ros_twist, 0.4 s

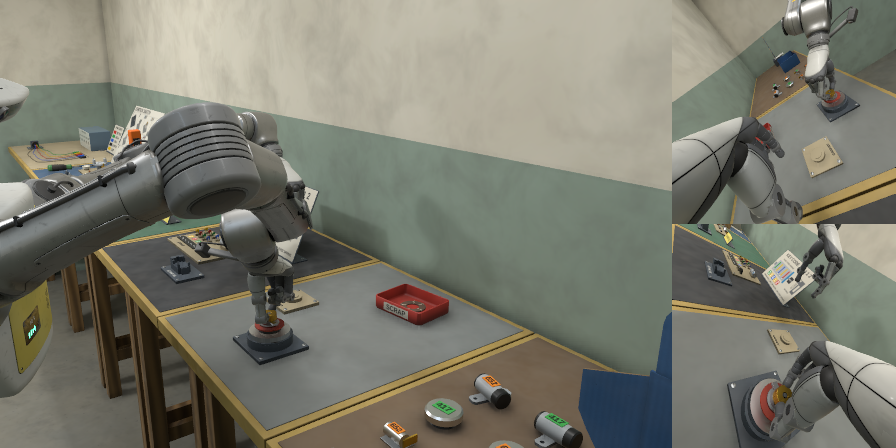R 518 41 60, 0 0 -100, 49 87 0, 11, tips 17 32 122, 18 71 123, 7 47 76, -11 43 68. L 587 321 158, 1 -2 -100, -49 87 -2, 45, tips 12 -9 134, 16 -92 135, 7 -47 80, -11 -43 71. Base. Camera 421 -1002 556, 20 93 -29, 98 -22 -1

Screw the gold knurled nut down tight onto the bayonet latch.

right_twist: {linear: {x: -0.004, y: 0.000, z: -0.001}, angular: {x: -0.01, y: 0.02, z: -1.34}}
right_gripper: {position: 0.000}
right_thumb: {thumb_x: 0.003, thumb_y: 0.009, thumb_z: -0.003}
right_index: {index_x: 0.003, index_y: -0.009, index_z: -0.001}
right_middle: {middle_x: 0.000, middle_y: 0.000, middle_z: -0.011}
right_ring: {ring_x: 0.000, ring_y: 0.003, ring_z: -0.010}
left_twist: {linear: {x: -0.001, y: 0.001, z: 0.000}, angular: {x: 0.00, y: 0.00, z: 0.00}}
left_gripper: {position: 0.045}
left_thumb: {thumb_x: 0.000, thumb_y: 0.000, thumb_z: 0.000}
left_index: {index_x: 0.000, index_y: 0.000, index_z: 0.000}
left_middle: {middle_x: 0.000, middle_y: 0.000, middle_z: 0.000}
left_ring: {ring_x: 0.000, ring_y: 0.000, ring_z: 0.000}
cmd_vel: {linear: {x: 0.000, y: 0.000}, angular: {z: 0.000}}
